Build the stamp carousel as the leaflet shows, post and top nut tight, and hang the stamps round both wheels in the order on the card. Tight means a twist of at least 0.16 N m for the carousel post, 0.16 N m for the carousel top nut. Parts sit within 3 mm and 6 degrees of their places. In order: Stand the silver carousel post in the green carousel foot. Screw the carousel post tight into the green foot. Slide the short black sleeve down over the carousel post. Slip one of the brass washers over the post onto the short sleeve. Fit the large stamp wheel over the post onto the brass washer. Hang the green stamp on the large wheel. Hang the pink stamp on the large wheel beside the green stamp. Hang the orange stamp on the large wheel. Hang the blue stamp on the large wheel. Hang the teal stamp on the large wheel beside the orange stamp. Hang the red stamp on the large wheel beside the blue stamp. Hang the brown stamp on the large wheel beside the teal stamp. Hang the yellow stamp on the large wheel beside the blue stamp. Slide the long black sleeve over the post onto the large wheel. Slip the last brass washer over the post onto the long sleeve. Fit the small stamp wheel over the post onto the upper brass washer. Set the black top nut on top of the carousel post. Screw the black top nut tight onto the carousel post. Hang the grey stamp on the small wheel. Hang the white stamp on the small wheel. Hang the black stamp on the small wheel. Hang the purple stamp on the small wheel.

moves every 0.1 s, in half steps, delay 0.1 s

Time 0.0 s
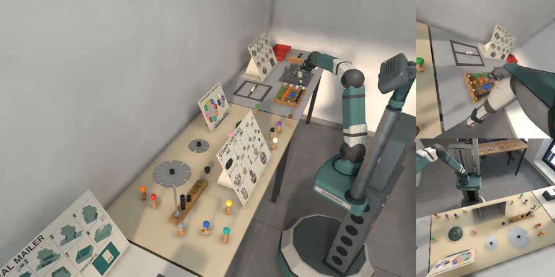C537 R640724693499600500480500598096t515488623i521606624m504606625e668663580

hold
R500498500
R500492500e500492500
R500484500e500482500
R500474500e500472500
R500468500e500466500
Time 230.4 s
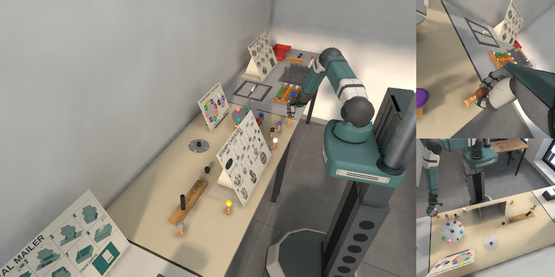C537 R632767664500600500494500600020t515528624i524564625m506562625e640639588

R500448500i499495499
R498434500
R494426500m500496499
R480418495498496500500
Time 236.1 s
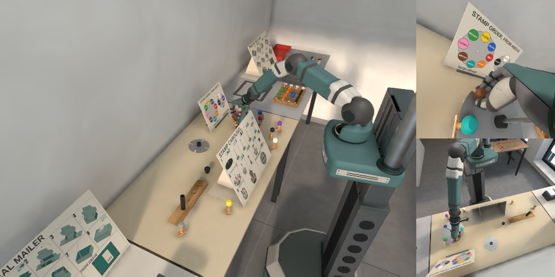C537 R543757648498600501445498583030t514524624i524569625m506567626e598642575

hold
hold
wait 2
R500492500
R500482500
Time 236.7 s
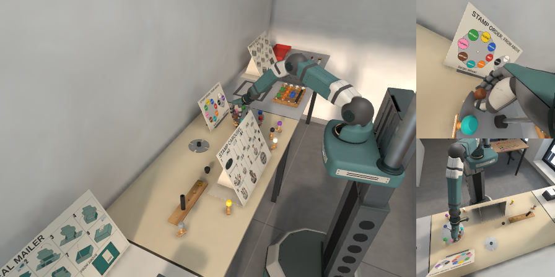C537 R543757648498600501445498583035t515522624i524571625m506572626e598642574

R500464498
R500444498t500495500i500505500m501504500
R500420492
R501400484m500503500
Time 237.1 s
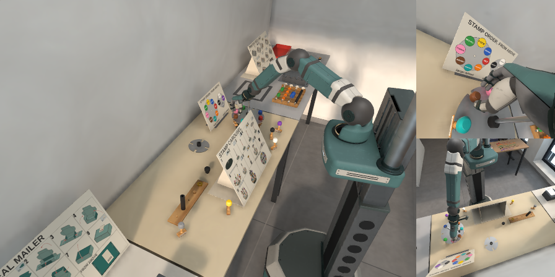C537 R543746647498600501445498583042t515519624i524575625m507575626e599633572

R502386466498498500500
R503384446498496500500
R504390422498494500500
R505402400498492500500
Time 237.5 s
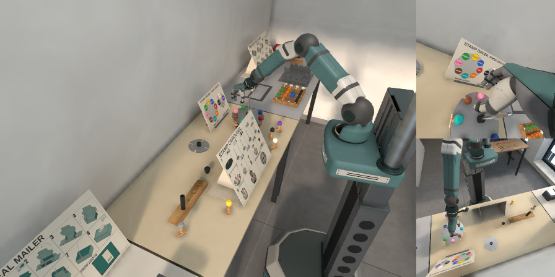C537 R544723637497600501443498582044t515517624i524576625m506576626e603612562

R504420382498490500500
R503436370496490502500
R503452362496488502500
R502462358496486500500
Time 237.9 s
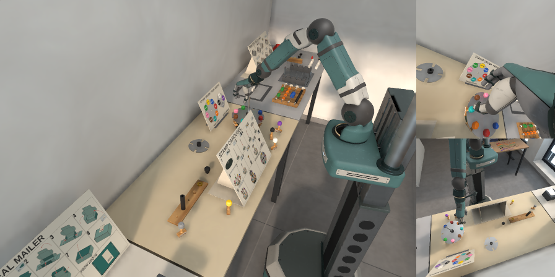C537 R545709612496600500437497578044t515517624i524576625m506576626e609594546

R500474352496482500500
R498484352496482500500
R496494350496480500500
R494502349496478500500
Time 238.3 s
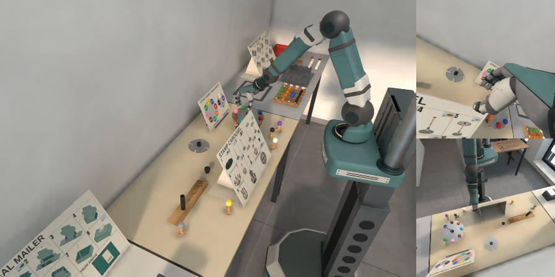C537 R546705583495600498428498569044t515517624i524576625m506576626e614585531

R492508347496474502500
R492514347496472502500
R490520347496470500500
R488526347496470500500
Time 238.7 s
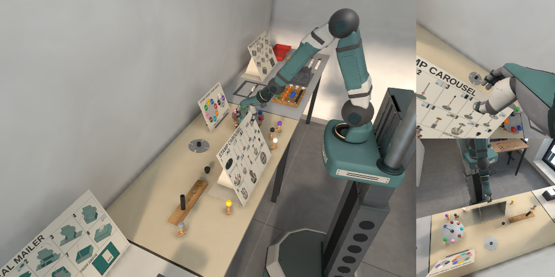C537 R545708553495600495416498554044t515517624i524576625m506576626e615582521

R484532349494468500500
R482538349496466500500
R478546353496466502500
R476554355496466502500
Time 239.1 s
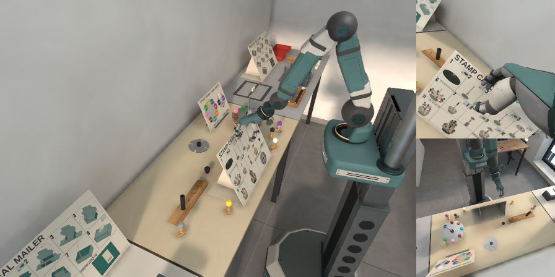C537 R542715525496600492406499534044t515517624i524576625m506576626e609583514

R469562358496466500500
R465570364496468500500
R459582376496472500500
R454592389496476500500
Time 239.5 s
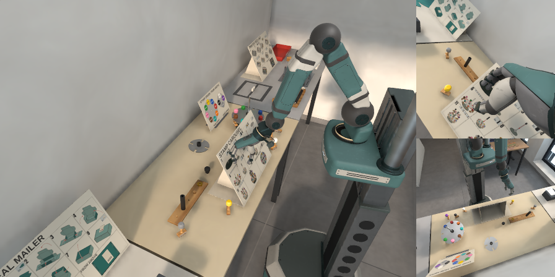C537 R535729500499600490401500512044t515517624i524576625m506576626e592593505

R451602409496482500500
R454604431498488502500
R464596458498494502500
R475584477498496502500
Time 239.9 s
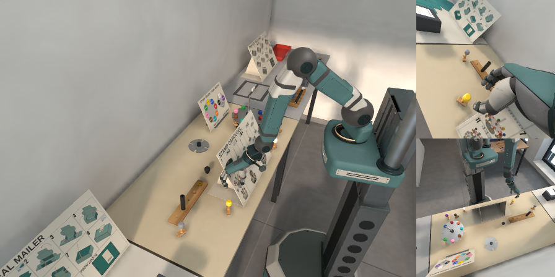C537 R526749486500599489400501503044t515517624i524576625m506576626e575611497

R489560489
R496538494
R500516498
hold
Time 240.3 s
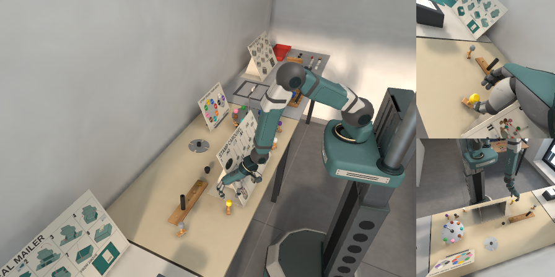C537 R525758485500599489400500502044t515517624i524576625m506576626e570619496

hold
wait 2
R500508500
R500516502
R500528502
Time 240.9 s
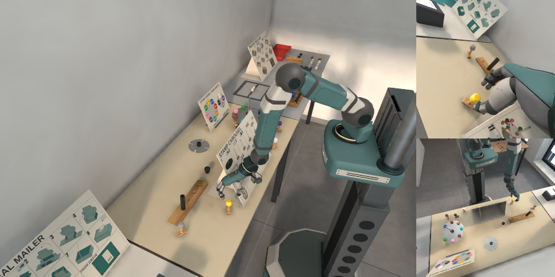C537 R525759485500599488400500502044t515517624i524576625m506576626e570621496

R498534502
R498538500
R498534500t500506500i500495500m500494500
R500526500
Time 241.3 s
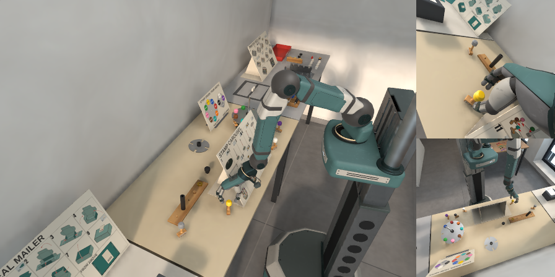C537 R524766485500599489400500502042t515518624i524575625m506575626e566627495

R500514500i500495500m500494500
R500506502t500504500i500495500m500494500
Rt500504500i500495500m500494500
Rt500504500i500495500m500494500
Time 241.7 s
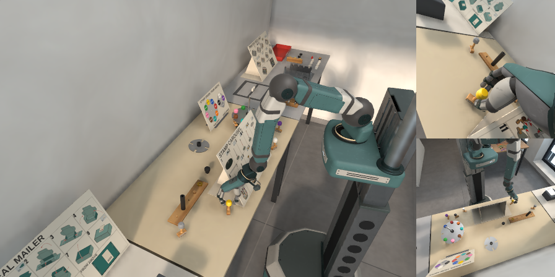C537 R524768485500599489400500502028t515524624i524568625m506566626e566629496

Rt500504500i500495500m500494500
Rt500504500i500495500m500494500
Rt500499500i500495500m500499499
Ri500495500
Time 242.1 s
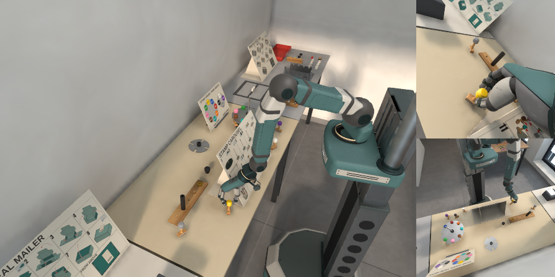C537 R524768485500599489400500502022t515526625i524563626m506562626e566629496

Rt500505499i500499500m500497499
Rt501510498i500499499m500494499
Rm500495499
Ri499497499m500495498
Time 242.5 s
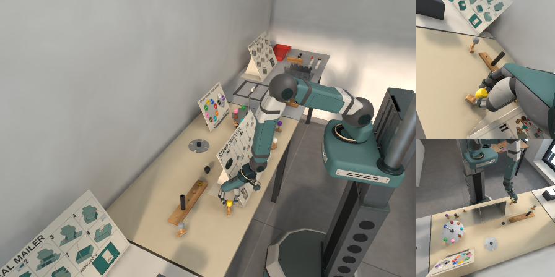C537 R524768485500599489400500502020t515527624i524563625m506562626e566629496

Rt500509498
hold
Rm500495498
Rm500494498
Rt500510498
R500498500i500496499
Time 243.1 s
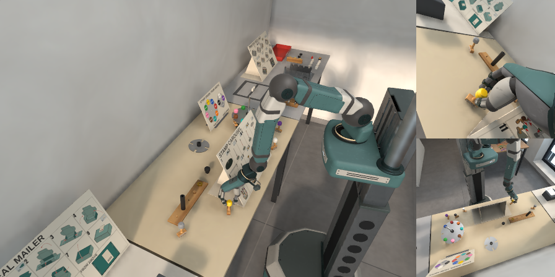C537 R524768485500599489400500502020t515527624i524562625m507561626e566629496

R500492500
R500482500
R500466500
R500450500t500511498m499493497
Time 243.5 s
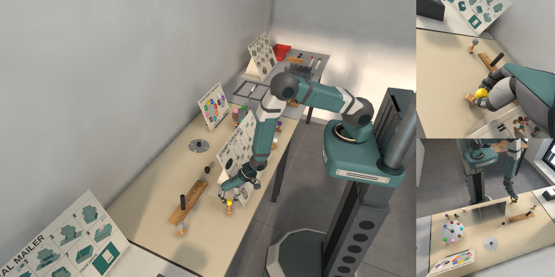C537 R524765485500599489400500502020t515527624i524562625m507562626e567626496

R500438500
R500430500
R502428500
R502426500
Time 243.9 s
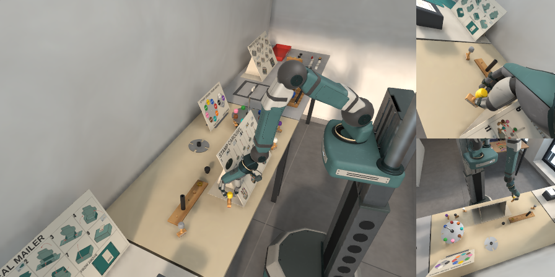C537 R524751485499599489400500502020t515527625i524562625m506561626e574614497

R508426504
R515424511500502500500
R533424528500506500500t501511497m500493497
R549422549500512498500
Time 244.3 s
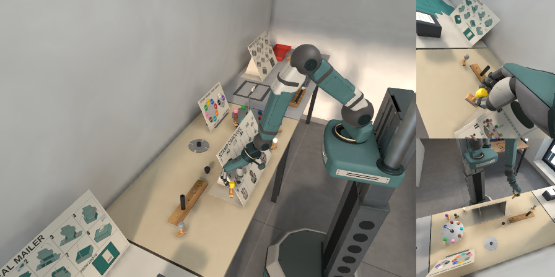C537 R528736487499599489400499504020t515527625i524562625m506561626e584600499

R562428573500518498500
R567434596500524500500
R560444613500530500500
R549452625500534498500
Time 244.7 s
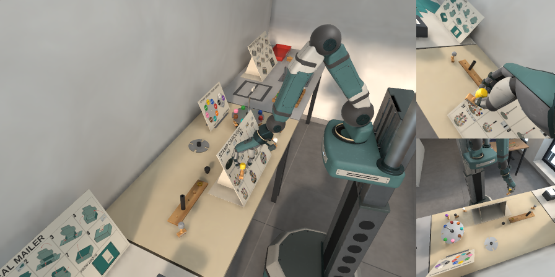C537 R540722505497599488402499520019t516527625i524562626m506561626e600587508

R539460634500538498500
R533466640502538498500
R534470644502540498500
R542474646502542498500
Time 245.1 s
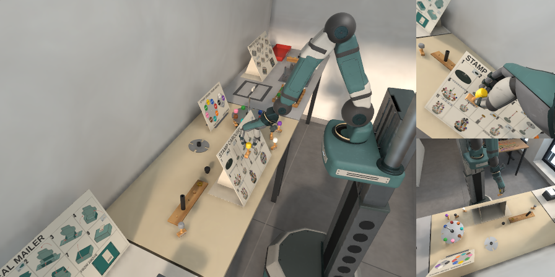C537 R547714531495599489411500545019t516527625i524562626m506561626e612582516

R552478645502542500500
R562482644502542500500
R569486640502542498500
R571488640502542498500
